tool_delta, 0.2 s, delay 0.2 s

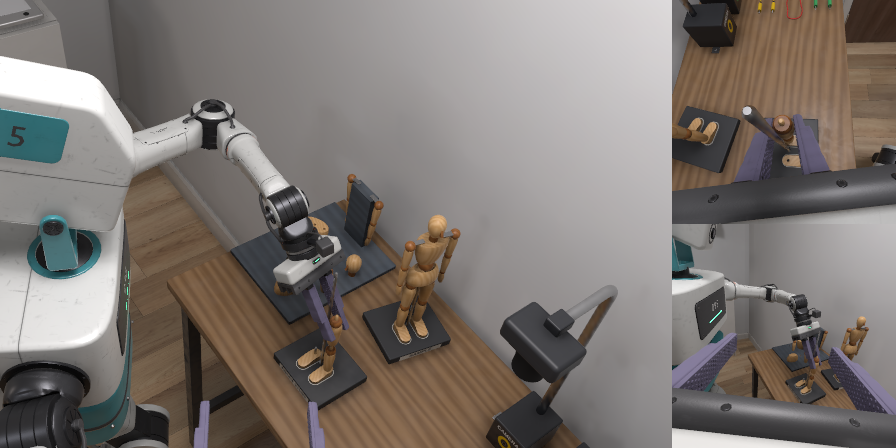R -1 903 498, -7 21 98, 100 3 7, 128. L 127 1172 832, 41 83 -39, -68 0 -73, 27. Base. Camera 1346, 8 73 68, 99 -11 0

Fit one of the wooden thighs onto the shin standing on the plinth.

R500500500 L497499504500500500494 B500500500
